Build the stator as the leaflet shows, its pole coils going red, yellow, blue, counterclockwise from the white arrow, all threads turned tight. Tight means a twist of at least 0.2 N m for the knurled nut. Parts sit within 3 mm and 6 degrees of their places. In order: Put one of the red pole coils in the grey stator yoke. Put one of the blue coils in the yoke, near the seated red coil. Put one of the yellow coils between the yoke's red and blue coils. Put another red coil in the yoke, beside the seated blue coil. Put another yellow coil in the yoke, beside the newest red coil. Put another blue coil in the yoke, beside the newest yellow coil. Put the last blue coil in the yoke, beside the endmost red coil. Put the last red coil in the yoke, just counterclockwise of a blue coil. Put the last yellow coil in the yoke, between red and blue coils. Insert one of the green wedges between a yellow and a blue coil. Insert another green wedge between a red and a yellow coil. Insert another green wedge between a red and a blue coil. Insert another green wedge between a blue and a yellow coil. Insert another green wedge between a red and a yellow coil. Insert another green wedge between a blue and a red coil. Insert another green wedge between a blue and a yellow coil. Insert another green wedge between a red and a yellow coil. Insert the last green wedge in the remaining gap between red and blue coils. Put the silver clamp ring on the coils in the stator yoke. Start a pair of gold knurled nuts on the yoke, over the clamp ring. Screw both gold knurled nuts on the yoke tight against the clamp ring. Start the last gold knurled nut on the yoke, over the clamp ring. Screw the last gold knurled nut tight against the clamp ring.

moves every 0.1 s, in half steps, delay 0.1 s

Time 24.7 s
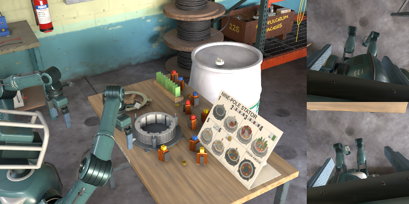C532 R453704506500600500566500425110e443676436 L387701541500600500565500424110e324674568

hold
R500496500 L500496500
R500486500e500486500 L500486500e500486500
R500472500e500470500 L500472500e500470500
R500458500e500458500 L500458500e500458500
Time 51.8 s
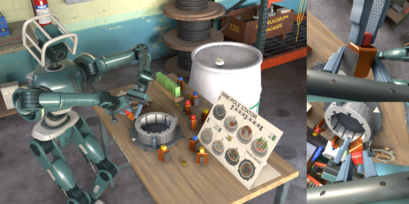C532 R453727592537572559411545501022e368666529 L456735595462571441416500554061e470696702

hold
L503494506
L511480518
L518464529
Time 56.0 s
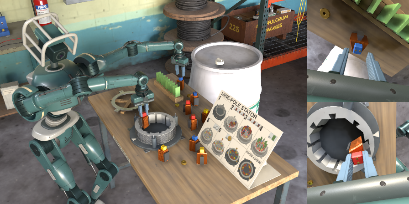C532 R472746612500600500410500456022e406679576 L529756741504600504426500568039e453704736

hold
R498498499
R497500498
R495502497
R495502497
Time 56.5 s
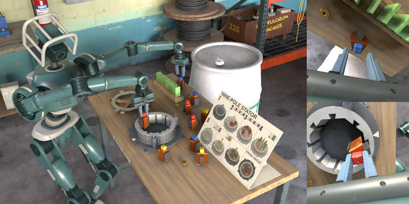C532 R472746611500600500410500456022e406679576 L529756741504600504426500568039e453704736

R495502497
R497506498
R497508501
R499508502
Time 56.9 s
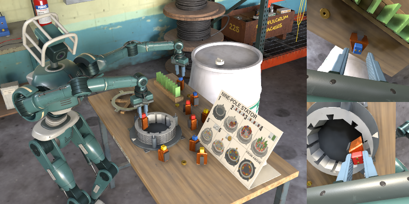C532 R471747611500600500410500456022e406679575 L529756741504600504426500568039e453704736

R499508502
R500508500
R500508500
R500508500
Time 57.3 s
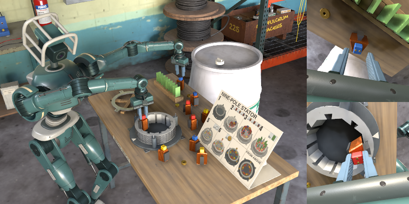C532 R471750611500600500410500456022e407680574 L529756741504600504426500568039e453704736

R500508500497500501500e504514497
R500508500e503516495
R500508500e503514495
R499508502
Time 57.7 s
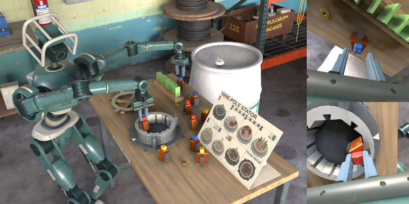C532 R471752611500600499410499456022e407683574 L529756741504600504426500568039e453704736

R497508501 L500498500
R497508501
R500508500
R500508500
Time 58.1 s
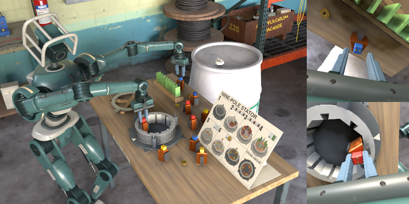C532 R471754611500600499410499456022e408685574 L529756741504600504426500568039e453704736

R500508500
R498508499
R500508500
R500508500
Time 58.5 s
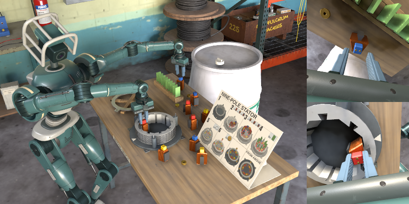C532 R471757611500600499410499456022e408686574 L529756741504600504426500568039e453704736

R500508500
R500508500
R500506500
R499506502
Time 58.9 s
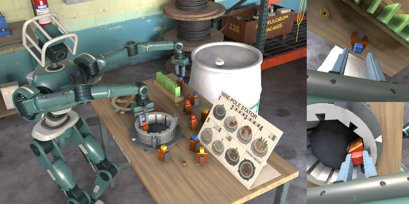C532 R471760611500600499410499456022e409687574 L529756741504600504426500568039e453704736

R498504499
R498502499
hold
hold
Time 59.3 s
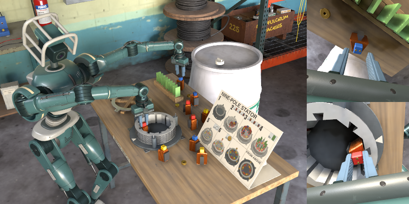C532 R471761611500600499410499456022e409688573 L529756741504600504426500568039e453704736

hold
R500498500500500500510 L500508500
R500498500500500500508 L499518502
L501532503
R499500502 L501542503
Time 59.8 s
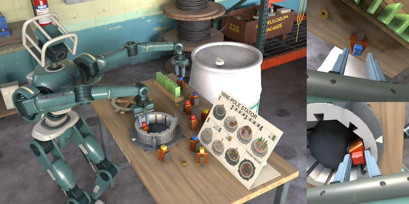C532 R471761611500600499410499456030e409688573 L529758741504600504426500568039e453704736

L500538500
L500524500
L502510501
hold
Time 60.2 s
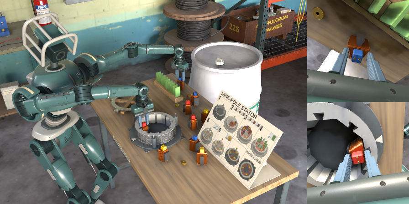C532 R471761611500600499410499456030e409688573 L529765742504600504426500568039e453706736

hold
L500500500500500500461
hold
hold
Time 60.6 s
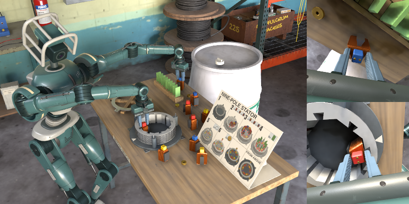C532 R471761611500600499410499456030e409688573 L530765742504600504426500568034e453706735

hold
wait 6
R501502498
hold
R500502500
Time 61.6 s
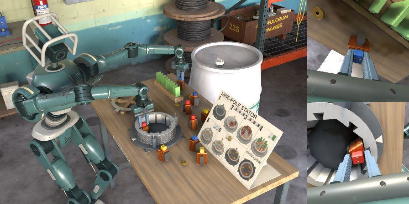C532 R471761611500600499410499456030e409688573 L530765742504600504426500568020e453706735

hold
hold
R500484500 L499482502
R499462497 L499458502e498484499
R492430486 L501418498
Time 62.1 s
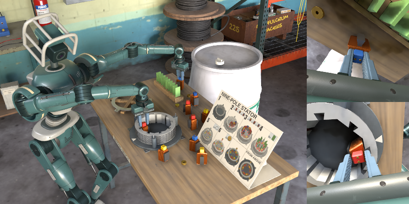C532 R471760611499600499410499456030e409688573 L530764742503600504426500568020e453706736

R479410472 L499384493
R456422439 L494374478500496500500
R436450414e442440408 L488382456500492500500
R423478395e430450396 L479414419500486500500
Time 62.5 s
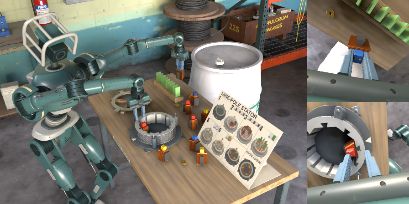C532 R465744602500600499410499456030e404677566 L529742740503600504425500566020e453701735

R421494392e424464398 L469444388500480500500
R419506391500500500500e422478401 L461468373498476499500
R421512392e418488408 L460478367498474499500
R421520392e416498416 L460486367497474501500
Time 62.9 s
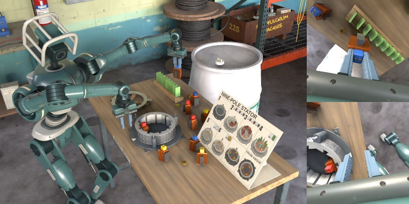C532 R449743580500600499410500456030e388669545 L523732717503600505416500554020e453698735

R422524394e416504425 L460492367499472502500e518486476
R427528404e422510435 L460496367499470502500e522482469
R438530419e433514448 L459496365499470502500e527480460
R457530442e455514466 L461500366499470502500e531482453
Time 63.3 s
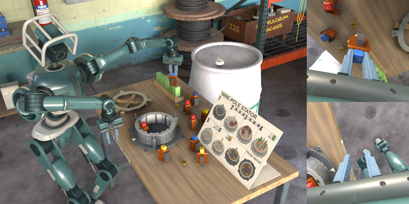C532 R433748559500600500410500456030e371670529 L515731691502600505407500536020e456696731

R474524465 L460502367500468500500e534482443
R488514484 L460506367500468500500e532482438
L460506367497470501500e532480431
L460508370499470502500
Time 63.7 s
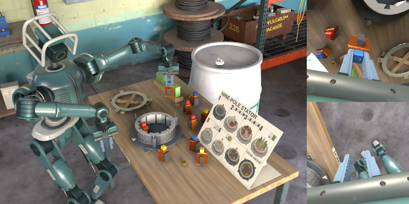C532 R429752553500600500410500456030e364672523 L508732663501600506401500515020e463693720

L460510370500470500500
L459512369500470500500
L460514370498472499500e521488404
L461518373497474501500e515490399
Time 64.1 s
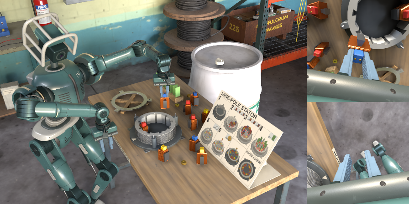C532 R429752553500600500410500456030e364672524 L500735636499600506400500493020e469690703

L462522376499476502500e509498397
L466526385500478500500e504504399
L470528398500482500500e498506409
L479528431498488499500e497510439
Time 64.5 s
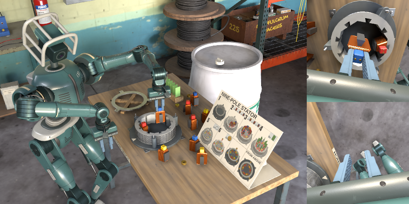C532 R429752553500600500410500456030e364672524 L494739614498600506402499478020e472689681

L488524461498492499500e498510467
L497514485e500504484
hold
hold
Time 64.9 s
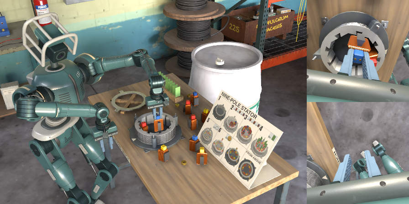C532 R429752553500600500410500456030e364672524 L491745603498600505404500472020e471691672

hold
hold
hold
L499494502
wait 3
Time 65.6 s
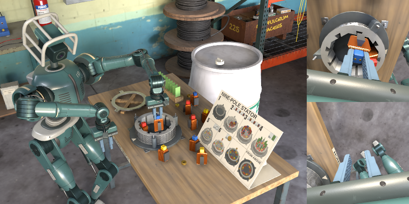C532 R429752553500600500410500456030e364672524 L491745603498600505404500472020e471691672

L500498500
L501502503
L503504504
L503506504
L501506503
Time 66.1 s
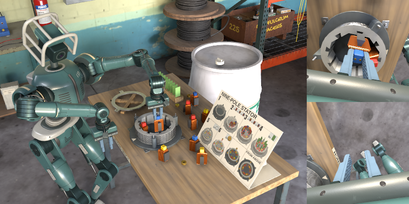C532 R429752553500600500410500456030e364672524 L491746604498600505404500472020e471692673

L499508502
L500506500
L500506500
L500506500
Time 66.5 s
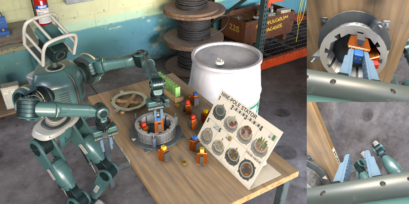C532 R429752553500600500410500456030e364672524 L491749604498600505404500472020e472693673

L499508502
L500508500502498501500
L500506500
L498506499502500501500
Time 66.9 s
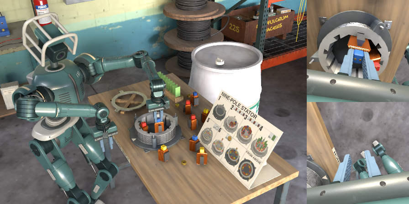C532 R429752553500600500410500456030e364672524 L492751604498600505404500471020e472694673

L498506499503500499500
L498508499
L498508499
L500508500
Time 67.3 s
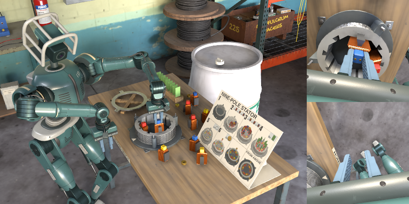C532 R429752553500600500410500456030e364672524 L491753604498600507404500471020e472695672

L500506500
L500506500
L500506500
L500508500
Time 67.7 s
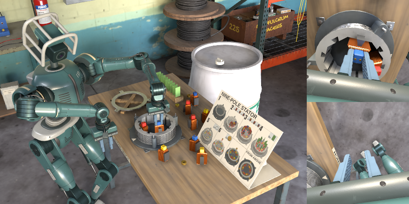C532 R429752553500600500410500456030e364672524 L492755604498600507404500471020e472696672

L497508501
L497508501
L500506500
L500506500
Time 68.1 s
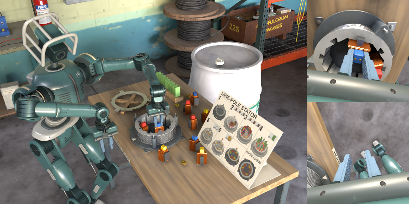C532 R429752553500600500410500456030e364672524 L492758604498600507404500471020e472697672

L500506500
L500508500
L500508500
L500508500
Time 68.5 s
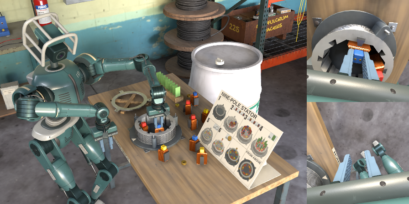C532 R429752553500600500410500456030e364672524 L492760604498600507404500471020e472698672

L497506501
L497504501
hold
L500498500
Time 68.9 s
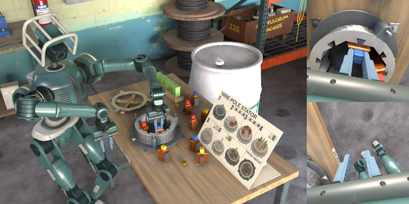C532 R429752553500600500410500456030e364672524 L492762604498600507404500471020e472699672

hold
hold
L500500500500500500510
L500500500500500500507
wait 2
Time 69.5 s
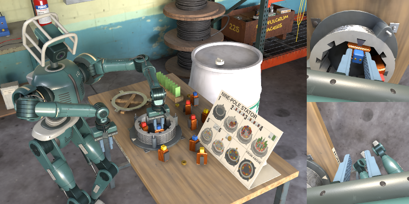C532 R429752553500600500410500456030e364672524 L492762604498600507404500471027e472699671

L500496500
L500482500497500501500
L498462499494500499500e499478513
L501442498490500497500e498468520
L501440498490500497500e498468515
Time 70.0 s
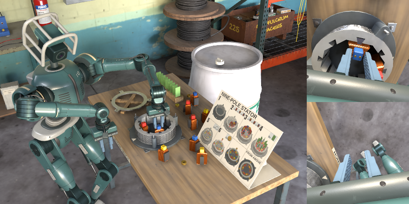C532 R429752553500600500410500456030e364672524 L492759604498600506404500471027e472698673

R500500500 L501452498
L500472500
L500488500
hold
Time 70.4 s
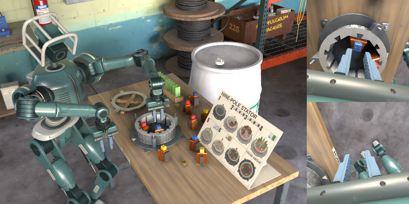C532 R429752553500600500410500456030e364672524 L492748603500600501404500471027e472693675

hold
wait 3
L501502498
hold
hold
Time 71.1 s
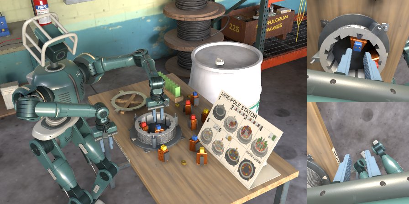C532 R429752553500600500410500456030e364672524 L492748603500600501404500471027e472692675

hold
B503498500
B512493499
B524486498
L502502497 B537478497
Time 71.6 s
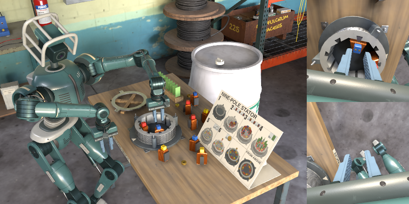C532 R429752551500600499410500456030e365672522 L492748602500600500404500472027e473693673

B546472497
B552469496
B554469496
B552470496
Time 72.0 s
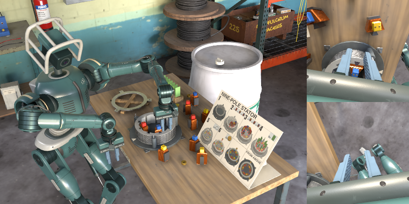C532 R438752532500600500410500457030e373672503 L501748582500600500404500472027e482693653

B546473497
B536478498
B524485499
B511493499
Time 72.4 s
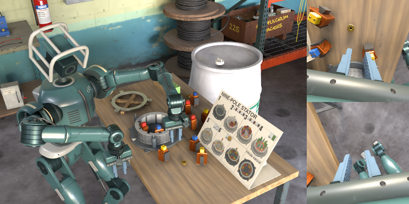C532 R448752509500600500409500458030e382672483 L512748558500600501404500473027e493693632

hold
hold
hold
hold
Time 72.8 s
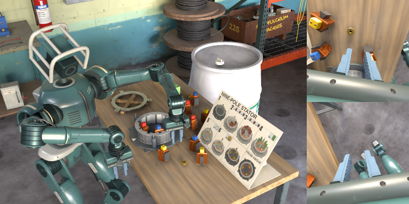C532 R448752508500600500409500458030e384672480 L512748557500600501404500473027e494693629

hold
hold
L494500503500510500512
L486500508500524500500
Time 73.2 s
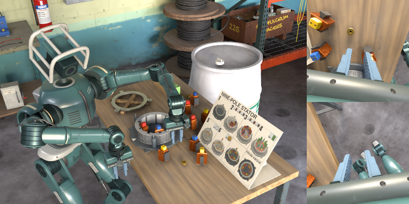C532 R448752508500600500409500458030e383672480 L512748557500600501403500474028e494693629

L477500517500546500500
L472502521500564500500
L467504523500578500500e502502529
L467506523500584500500e502502529
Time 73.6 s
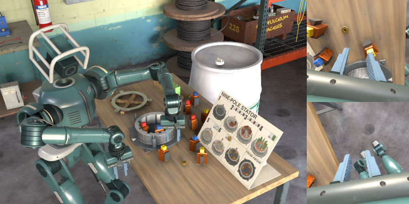C532 R448752508500600500409500458030e384672480 L507748560500600500401500510039e495693633

L470508520500580500500e501502526
L474510518500570500500
L478512515500558500500
L482514511500548500500
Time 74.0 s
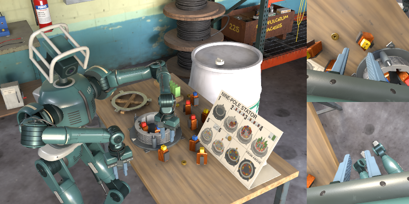C532 R448752508500600500409500458030e384672480 L501750564500600500420500560039e495694638

L489516508500536500500
L495516504500526500500
L497510501500514500500
hold
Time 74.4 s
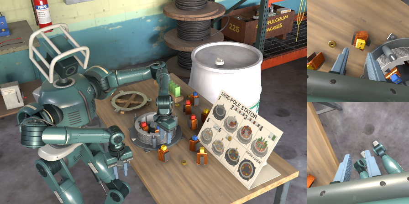C532 R448752508500600500409500458030e384672480 L500753566501600500437500578039e495696640

hold
hold
L497510501
L496522500
L494540499
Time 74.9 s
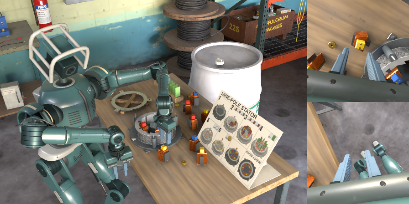C532 R448752508500600500409500458030e384672480 L499754565501600500438500578039e495697640

L490550497
L490546497
L492532498499500502500e500506496
Le500500500
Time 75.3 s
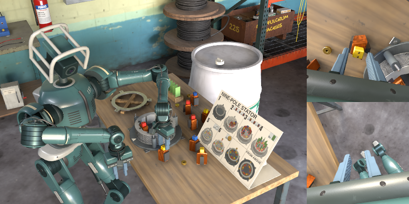C532 R448752508500600500409500458030e384672480 L498763565501600500438500578039e496701639

L500504500
hold
L500502500500500500461
hold
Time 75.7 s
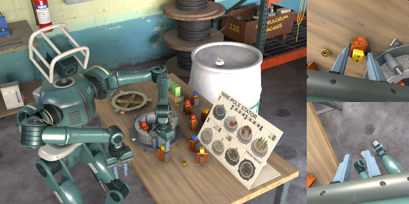C532 R448752508500600500409500458030e384672480 L497765565500600500438500578039e496701639

hold
hold
hold
hold
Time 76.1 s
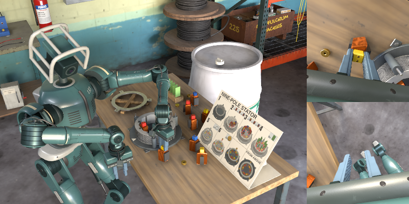C532 R448752508500600500409500458030e384672480 L497765565500600500438500578022e496701639

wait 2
L500484500
L499464502500496500500
L498432508500474500500
L493406521501448498500
L485404535501424498500e491450536
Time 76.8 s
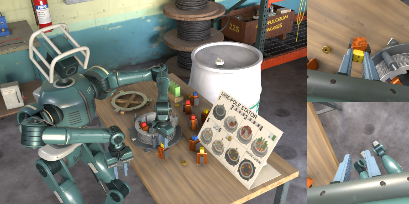C532 R448752508500600500409500458030e384672480 L497759566499600500432499574022e496699640

L479416550500410500500e489456549
L477432558501404503500e488466555
L475440561502404501500e486472558
L474448563502404501500e483476559
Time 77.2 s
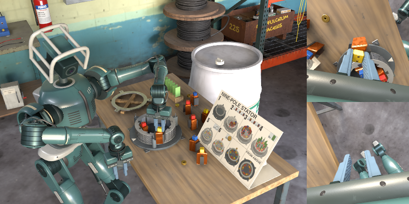C532 R448752508500600500409500458030e384672480 L493741575500600500402500522022e493690649

L473452565500404500500e480480564
L471458568500404500500e477484565
L468466574502404501500e474492570
L466484582501404503500e470506577
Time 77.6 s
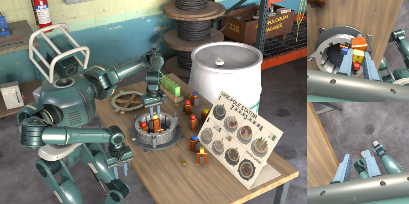C532 R448752508500600500409500458030e384672480 L487732588500600500411500455022e489686662

L466506582501408503500e468518581
L476538560502430501500e477524558
L487562527502458501500
L496560507502482501500
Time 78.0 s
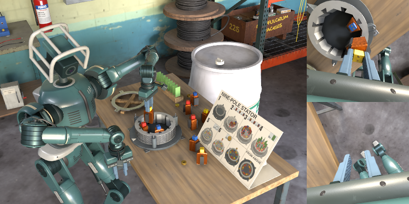C532 R448752508500600500409500458030e384672480 L480733604500600500453500412022e483689677

L499542502
L500518500
L498504499
hold
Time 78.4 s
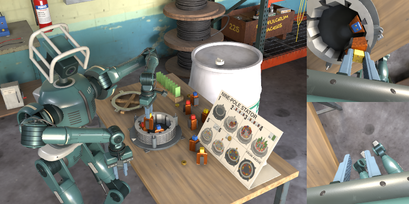C532 R448752508500600500409500458030e384672480 L480743605499600501461500408022e483692678

hold
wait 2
L499496502
hold
hold
